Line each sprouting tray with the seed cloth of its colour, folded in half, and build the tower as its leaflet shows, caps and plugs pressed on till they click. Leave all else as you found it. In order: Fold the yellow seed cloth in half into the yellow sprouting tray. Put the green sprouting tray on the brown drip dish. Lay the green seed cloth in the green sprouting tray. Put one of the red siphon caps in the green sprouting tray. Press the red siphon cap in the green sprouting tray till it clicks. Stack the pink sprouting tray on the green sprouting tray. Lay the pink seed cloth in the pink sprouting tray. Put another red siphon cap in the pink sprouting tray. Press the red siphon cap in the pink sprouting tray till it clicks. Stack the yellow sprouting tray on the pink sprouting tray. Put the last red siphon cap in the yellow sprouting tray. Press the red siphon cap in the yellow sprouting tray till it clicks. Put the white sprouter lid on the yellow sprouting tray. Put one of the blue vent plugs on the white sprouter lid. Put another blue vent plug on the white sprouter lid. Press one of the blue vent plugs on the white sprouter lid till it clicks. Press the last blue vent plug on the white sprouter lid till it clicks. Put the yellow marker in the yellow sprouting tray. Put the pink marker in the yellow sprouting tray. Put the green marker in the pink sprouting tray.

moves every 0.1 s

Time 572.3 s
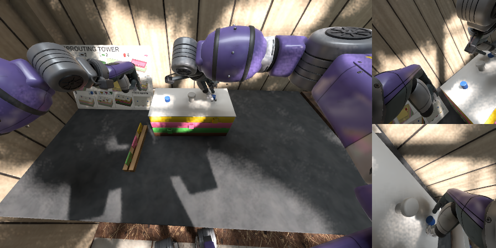C551 R526578356549586488524500597021t515521625i516572626m506543574r490540566e567526314 L456567350518594529474533409000t521456580i517452625m506456574r490460566e389538260

R501502500500500501500e500496500
R502503500e503494499
R502503500e500494500
R501503500e500495500
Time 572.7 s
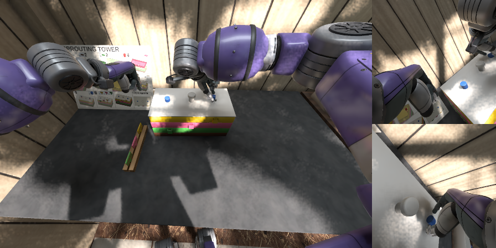C551 R526579356548587488524500597021t515521625i516572626m506543574r490540566e568524314 L456567350518594529474533409000t521456580i517452625m506456574r490460566e389538260

R501503500e500496500
R501502500e502496499
hold
hold
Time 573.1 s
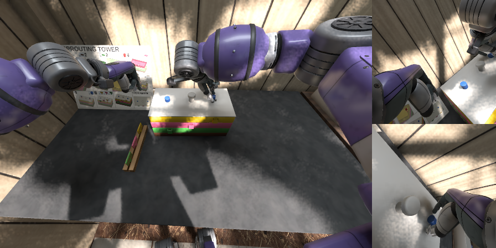C551 R527580356548587488524500597021t515521625i516572626m506543574r490540566e568523314 L456567350518594529474533409000t521456580i517452625m506456574r490460566e389538260

hold
hold
Rt500507500i499494500
hold
Rt500507500i500493500
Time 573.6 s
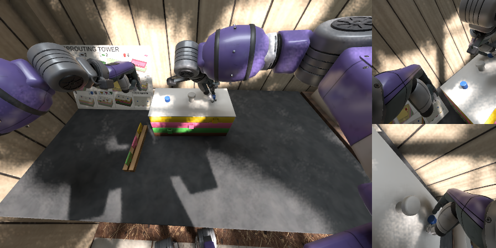C551 R527580356548587488524500597015t515526625i515568626m506543574r490540566e568523314 L456567350518594529474533409000t521456580i517452625m506456574r490460566e389538260

Rt500506500i501493500
Rt500502499i500496499
Rt501508498i501491498m500500499r500500499
Rt501514496i502485495m501500497r500500497
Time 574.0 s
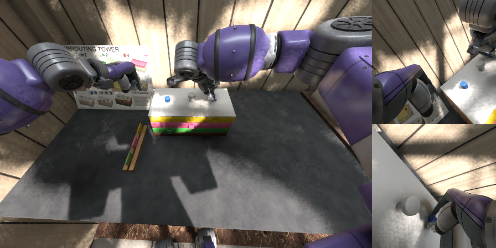C551 R527580356548587488524500597008t515530624i515563625m506543574r490540566e568523314 L456567350518594529474533409000t521456580i517452625m506456574r490460566e389538260

Rt502518494i503482494
Rm500500497r500500497
Rm500500497r500500497
Rt501516495m500500497
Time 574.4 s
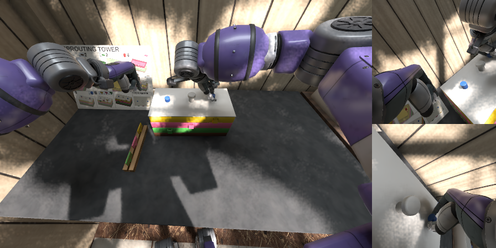C551 R527580356548587488524500597006t516532624i516561625m506543570r490540562e568523314 L456567350518594529474533409000t521456580i517452625m506456574r490460566e389538260

Rm500500497r500500497
hold
Rm500500497r500501497
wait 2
R500496500m500501497r500501498
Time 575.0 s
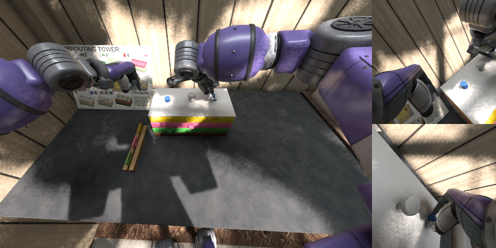C551 R527580356548587488524500597006t515531624i516561625m507543566r490541558e568523314 L456567350518594529474533409000t521456580i517452625m506456574r490460566e389538260

R499493500e498490500
R499492500e497488500
R499491500e500490499
R499491500e500491499
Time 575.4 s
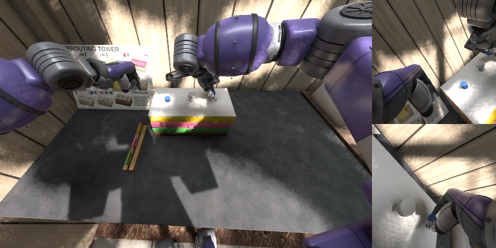C551 R526576356548587488524500597006t515531624i516561625m507544563r490542556e567519313 L456567350518594529474533409000t521456580i517452625m506456574r490460566e389538260

R499492500500500501500
R501493500501499506500
R503493499501499512500
R504494498500498515500
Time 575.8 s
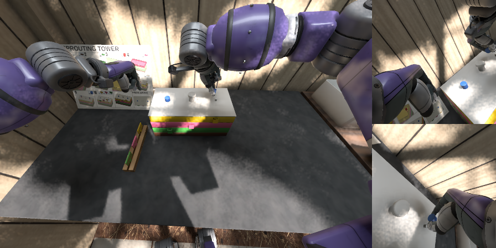C551 R527573356538592489523502597006t515531624i516561625m507544563r490542556e572517312 L456566349518594529474533409000t521456580i517452625m506456574r490460566e389538260

R504494498500498516500
R504494499501498515500
R504494499501499515500
R504495499501499515500
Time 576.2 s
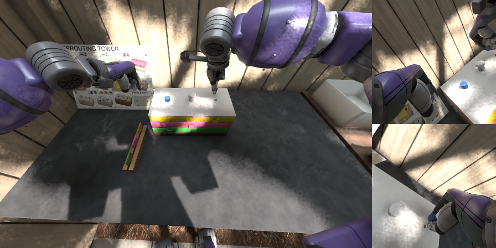C551 R527571355519598491520505598006t515531624i516561625m507544563r490542556e584518307 L456566349518594529474533409000t521456580i517452625m506456574r490460566e389538260

R505495499501498515500
R505498499500498516500 L504500500
R505501499500498516500 L507499501
R505502499501498517500 L509499501
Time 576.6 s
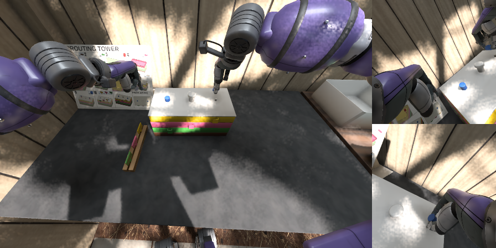C551 R528570355493599492514509599006t515531624i516561625m507544563r490542556e595521300 L458566350518594529474533409000t521456580i517452625m506456574r490460566e389538260

R505501499501498517500 L509499501
R504502498501498516500 L509500501
R504502498501499516500 L509500501
R505503498500499517500 L509500501
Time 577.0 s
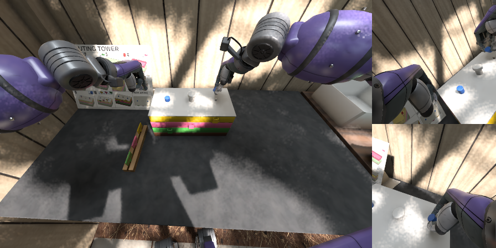C551 R529571354469595493510511599006t515531624i516561625m507544563r490542556e605525292 L462566350518594529474533409000t521456580i517452625m506456574r490460566e391539263

R505503499500498517500 L509499501
R505503499501498517500 L509499501
R504502499501498517500 L509499501
R504503498501498517500 L509500501e504498505
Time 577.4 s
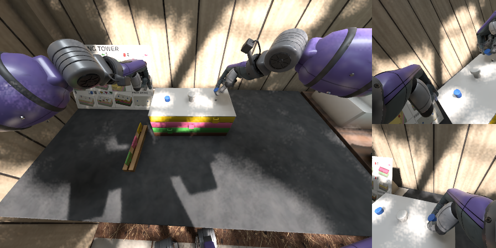C551 R530571353446584492504512599006t515531624i516561625m507544563r490542556e612529284 L466566351518594529474533409000t521456580i517452625m506456574r490460566e393539266

R505503499501498517500 L509500501e504498505
R504504500501499514500 L512500500e506500507
R502506500500499511500 L516501500500499500500e508502509
R501507500500499510500 L517500501
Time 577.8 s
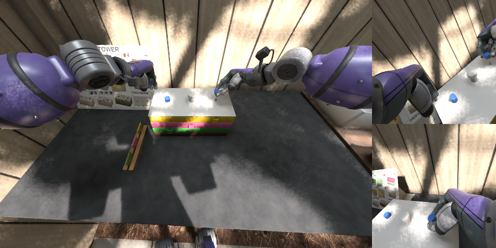C551 R531573353431572492499511599006t515531624i516561625m507544563r490542556e615531278 L472566351518594529474533409000t521456580i517452625m506456574r490460566e396539269

R501507500501499511500 L517500500
R501507499501499510500 L517500500
R501506500500499510500 L517499500
R501506500500499510500 L518500500
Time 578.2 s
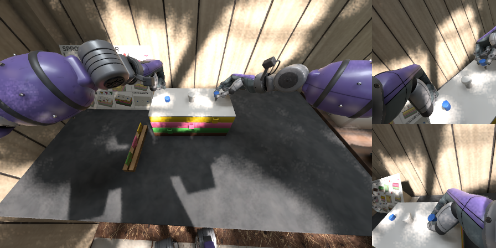C551 R531576353421560491496510599006t515531624i516561625m507544563r490542556e616532276 L479566351518594529474533409000t521456580i517452625m506456574r490460566e401540273

R501506500501499509500 L516501501
R501504500501499506500 L510500500
R500501500500500502500
hold
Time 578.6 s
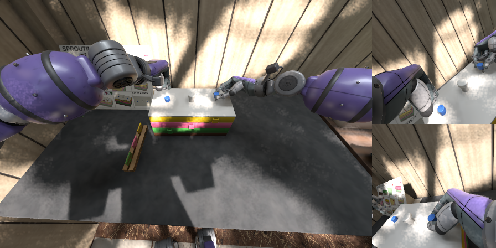C551 R531577353417555491495509599006t515531624i516561625m507544563r490542556e617534275 L483566351518594529474533409000t521456580i517452625m506456574r490460566e403541276

L499500500
R500501500
R501502500
R502504500
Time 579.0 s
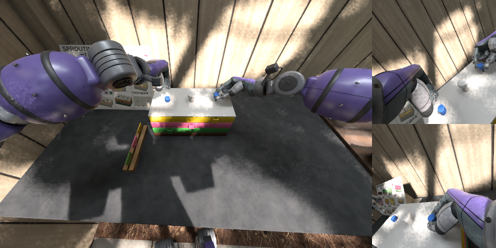C551 R531577353417555491495509599006t515531624i516561625m507544563r490542556e617534275 L483566351518594529474533409000t521456580i517452625m506456574r490460566e403541276

R502505500
R501504500
R500503500
hold
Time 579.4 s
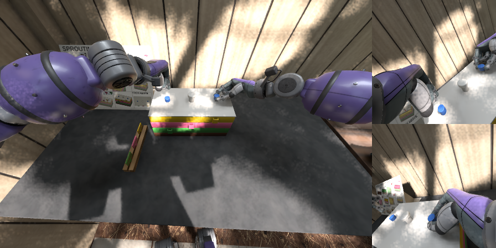C551 R532579353417555491495509599006t515531624i516561625m507544563r490542556e617534275 L483566351518594529474533409000t521456580i517452625m506456574r490460566e403541276

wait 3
R500501499
R500502499
R500503500
hold
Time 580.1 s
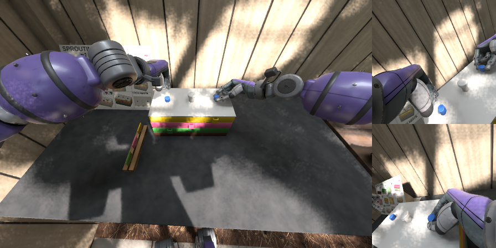C551 R532579353417555491495509599006t516531624i516561625m507544563r490542556e617535275 L483566351518594529474533409000t521456580i517452625m506456574r490460566e403541276

R500502500
hold
hold
hold
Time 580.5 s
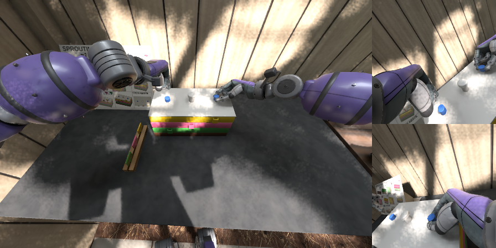C551 R532580353417555491495509599006t516531624i516561625m507544563r490542556e617535275 L483566351518594529474533409000t521456580i517452625m506456574r490460566e403541276

L516501501
L532502501e521501517
L538502501e526501519
L537501501e527502518
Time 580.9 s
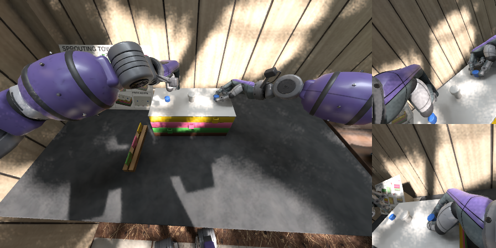C551 R531580353417555491495509599006t516531624i516561625m507544563r490542556e617535275 L493567351518594529474533409000t521456580i517452625m506456574r490460566e411541281

L537502500e529502517
L538502500500501500500e529502515
L538501501e531501514
L536502501e530502512
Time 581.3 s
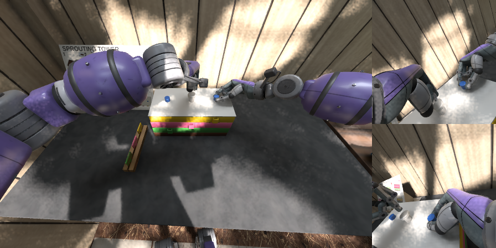C551 R531580353417555491495509599006t516531624i516561625m507544563r490542556e617535275 L510567351518594528474532409000t521456580i517452625m506456574r490460566e424542288

L530502500e526502509
L522504500e519502506
L519505500
L518505501
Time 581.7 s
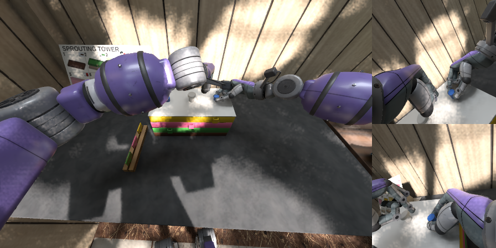C551 R532580353417555491495509599006t516531624i516561625m507544563r490542556e617535275 L520569352518594528474532409000t521456580i517452625m506456574r490460566e434543292

L519504500
L518505500
L513506500
L507506500
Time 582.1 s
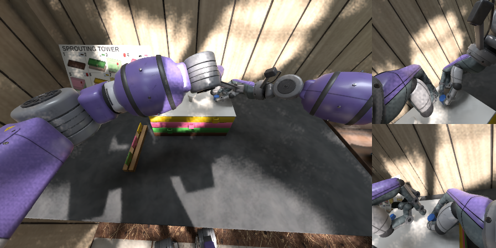C551 R531579353417555491495509599006t516531624i516561625m507544563r490542556e617535275 L528571352518594529474533409000t521456580i517452625m506456574r490460566e440544293

L504507500
L503506500
L502504500
hold
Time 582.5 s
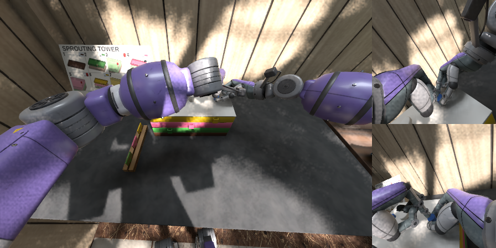C551 R532579353417555491495509599006t516531624i516561625m507544563r490542556e617535275 L529573352518594529474533409000t521456580i517452625m506456574r490460566e442546293

hold
hold
L500503500
L501505500
hold
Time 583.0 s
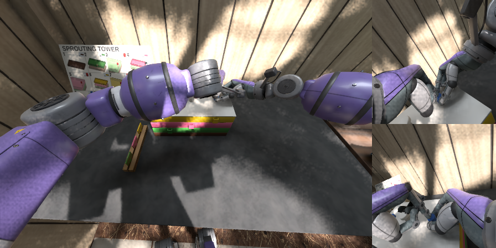C551 R532579353417555491495509599006t516531624i516561625m507544563r490542556e617535275 L529574352518594529474533409000t521456580i517452625m506456574r490460566e442546293

L500501500
hold
hold
L500501500
Rt499517495m500501499r500501499 L500502500
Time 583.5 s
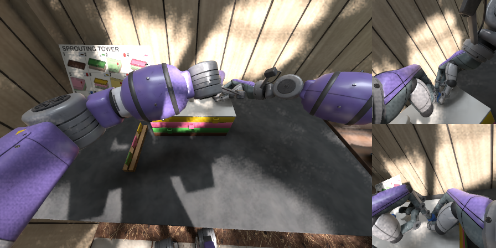C551 R532579353417555491495509599006t516531624i516561625m507544563r490542556e617535275 L529575351518594529474533409000t521456580i517452625m506456574r490460566e442547292

R500501500 L500503500
L500503500
L500503501
R500502501 L500504501
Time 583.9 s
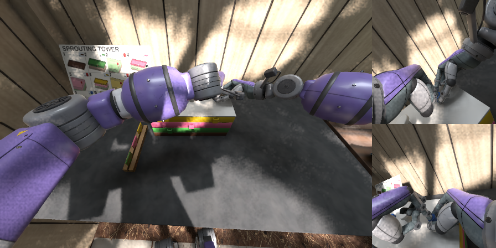C551 R532580353417555491495509599007t515531624i516561625m507545562r490543555e617535275 L530576352519594529474533409000t521456580i518452625m506456574r490460566e442547292

hold
Li499500500
Rt500515495i502484494
R500501500
hold
Rt500516495
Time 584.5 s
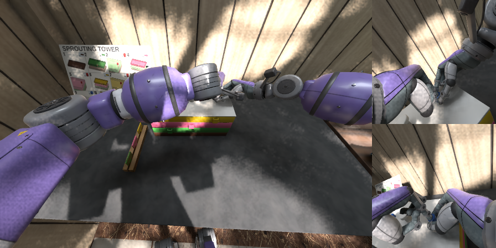C551 R532580353417555491495509599007t515531624i516561625m507545562r490543555e617535275 L530576352519594529474533409000t521456580i517452625m506456574r490460566e442547292

hold
L499506500
L499508501
L499510501
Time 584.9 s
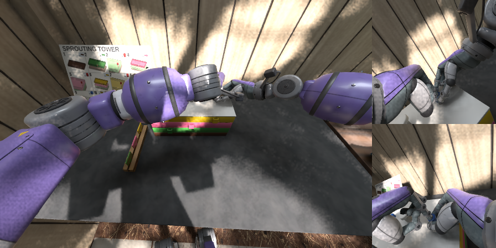C551 R532580353417555491495509599007t516531624i515561625m507545562r490543555e617535275 L530576352519594529474534410000t521456580i517452625m506456574r490460566e442548292

L499511501i500501500
hold
L499511500
L499512500
L499513501
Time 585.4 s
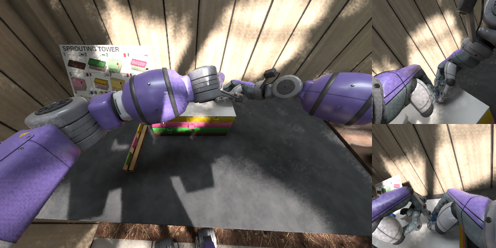C551 R532580353417555491495509599007t516532624i515562625m507545562r490543555e617535275 L530576352519593530474534410000t521456580i517451625m506456574r490460566e442548292

hold
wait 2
L499514501
L499516501
L499517501i500502499
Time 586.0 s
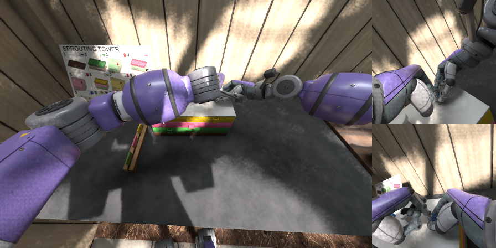C551 R532580353417555491495509599007t515532624i515562625m507545562r490543555e617535276 L530577352519593530474535410000t521456580i517452625m506456574r490460566e442549292

L499517501
L499517501
L499518500i499500500
L499519500
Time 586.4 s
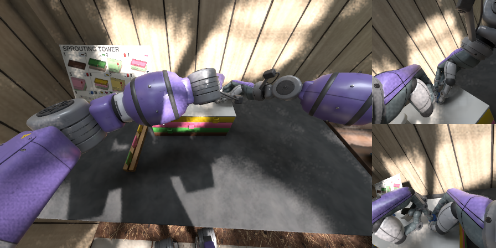C551 R532580353418556491495509599007t513532624i515562625m507545562r490543555e617535276 L530577352520593531474535410000t521456580i517453624m506456574r490460566e442549292

hold
Li500501500
L499519502i500502499
Rt505514496i503484495 Li500501500
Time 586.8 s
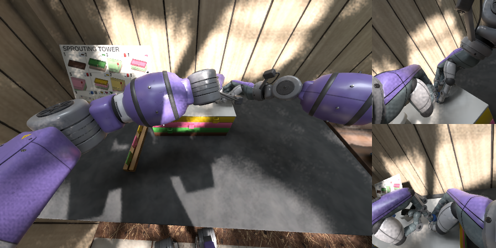C551 R531580353417556491495509599007t512532624i515562625m507545562r490543555e617535276 L530578352520593531474535410000t521456580i517453624m506456574r490460566e442550292

hold
hold
R500501501500500500500
Ri502485495 Li500499500
hold
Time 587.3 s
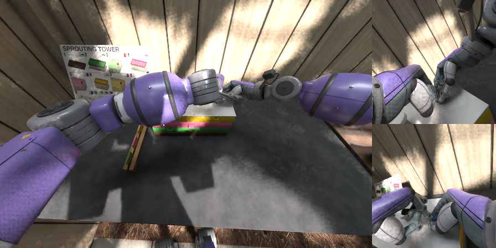C551 R531581353418556492495508600007t513532624i516562626m507545562r490543555e617535276 L530578352520593531474535410000t521456580i517454624m506456574r490460566e442550292

hold
R500501502500500500500 Li499500500
hold
hold
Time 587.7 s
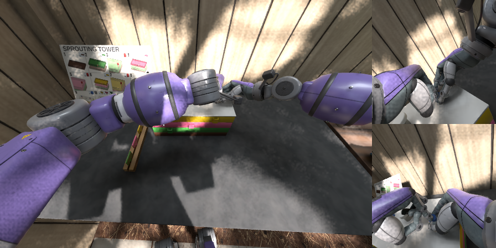C551 R531581353418557492496508600007t513531624i515562625m507545562r490543555e617535276 L530578352520593531474535410000t521456580i517453624m506456574r490460566e442550292

Li500499500
R500501502500500500500 Li499498501
Rt505515495
Li499497501
Li499497501
Rt504512497i502488497
Rt502505499i501496499
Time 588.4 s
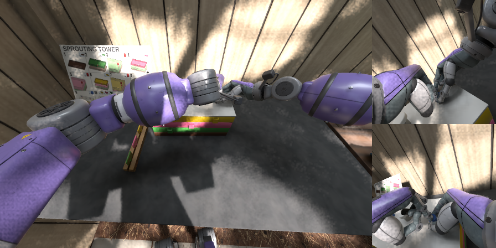C551 R531581354418557492496507600008t513530624i515563626m507545562r490543555e617535276 L530578352520593531474535410000t521456580i517452625m506456574r490460566e442550292

Rt500499500i500501500 L500519502
Rt500499500i500501500
Rt500498500i499502500
Rt501498500i500502500
R501502502t501495500i500505500m500500501r500499501
Rt501492500i500508500m500499505r500498505
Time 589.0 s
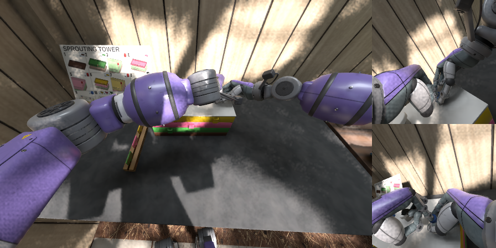C551 R531580354418557492496507600014t514526624i515567626m507545563r490543556e617535276 L530578352520593531474535410000t521456580i517452625m506456574r490460566e442550292

Rt501494500m500497508r500498507
Rm500499508r500498508
Rt501499500i500503500m500500506r500499505
Ri500501500m500501504r500500505
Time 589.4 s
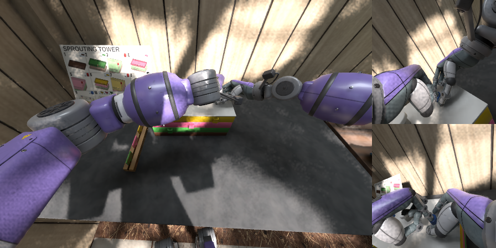C551 R531580354418557492496507600021t514522624i515572626m507543571r490540563e617535276 L530578352520593531474535410000t521456580i517452625m506456574r490460566e442550292

Rr500500506
Ri500499500m499500502r500501506
Rr500501505
hold
Li500499500
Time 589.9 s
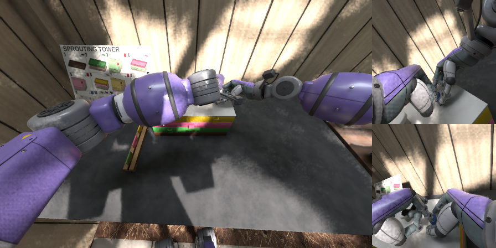C551 R532580354418557492496507600022t515521624i515573626m506544574r490540570e617535276 L530578352520593531474535410000t521456580i517452625m506456574r490460566e442550292

hold
hold
Rr501500500 Li499497501
hold
Rr501500499 L499517502
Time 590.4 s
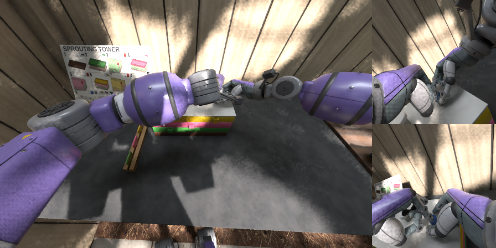C551 R532580354418557493496507600022t515521624i515573626m506544574r490540570e617535276 L530578352520593531474535410000t521456580i517452625m506456574r490460566e442550292

R504500501497500502500 L499508502
R508496500496499503500r500500498 L499497503
R510493500497499503500r500500498 L500487503i500499500
R508491499r499501497 L500478501500500500500
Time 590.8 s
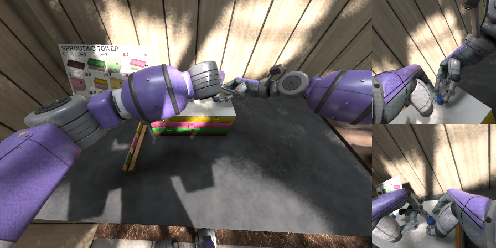C551 R534577353416554490494511599022t515521624i515573626m506544574r491540567e617534273 L529574352518594529474533409000t521456580i517452624m506456574r490460566e442548292

R511492498r499500498 L495481498i500501500
R515492498 L490487498i500498501
R517493498 L487493498i500499501e487493499
R517493498 L486493498
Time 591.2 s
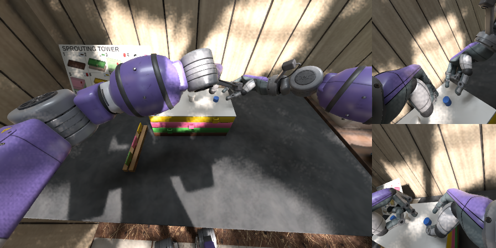C551 R541574352416554490494511599022t515521624i515573626m506544574r490540566e619533270 L525568351518594529474533409000t521456580i517452625m506456574r490460566e439545292

R518493497 L486493498
R517493496 L486493497
R517495494502497496500 L484495494499499501500i500501500
R514498490504493491500 L482499491497498502500
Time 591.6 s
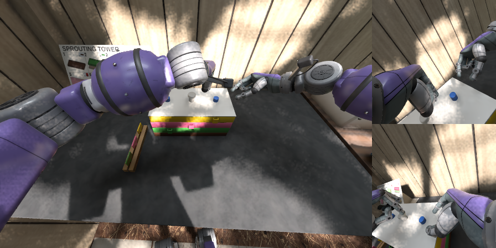C551 R547572350418556489493510599022t515521624i515573626m506544574r490540566e621530265 L519566349518594529474533409000t521456580i517452624m506456574r490460566e433543291

R512498488506491488500 L480501491497498503500i499500500
R512499488506490488500 L480501491497498504500
R512500488506490488500 L480500490497498504500i500499500e485493496
R512499488506491489500 L480500490497498503500i500499500
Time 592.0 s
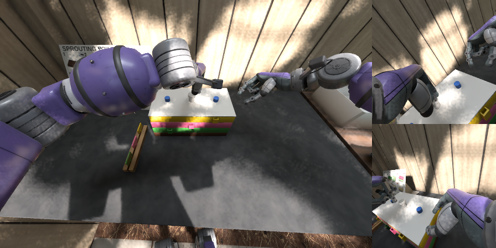C551 R554572344433572484479502598022t515521624i515573626m506544574r490540566e623528262 L509566344512596525476527407000t521456580i517454624m506456574r490460566e426542289

R512499487506491489500 L480501490497498503500
R512499487506491488500 L481501490497498504500
R512499488506491488500 L480500490497498504500i500498501
R512499487506491488500 L480500490497498503500
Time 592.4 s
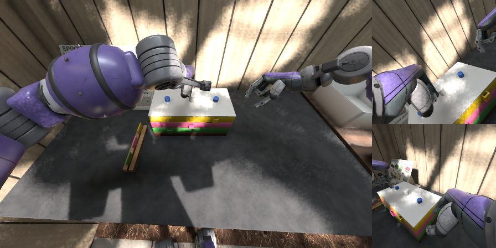C551 R560572339449584483466498594022t515521624i515573626m506544574r490540566e624526257 L500566340506598521477522405000t521456580i518454624m506456574r490460566e420540287

R512499487506491488500 L480501490496498503500
R512499487505491488500 L480501490496498504500e488493495
R512500487505490488500 L480500490497498504500e486493494
R511500488506491489500 L481500491497498503500e486495493
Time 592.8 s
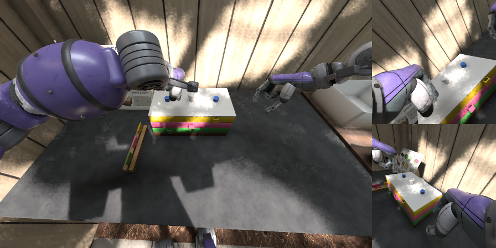C551 R565572334465592485454497589022t515521624i515573626m506544574r490540566e625524253 L493566336501599517479517404000t521456580i518452625m506456574r490460566e415538284

R507500492504495493500 L488500494
R503500497501498497500
L500501500
hold
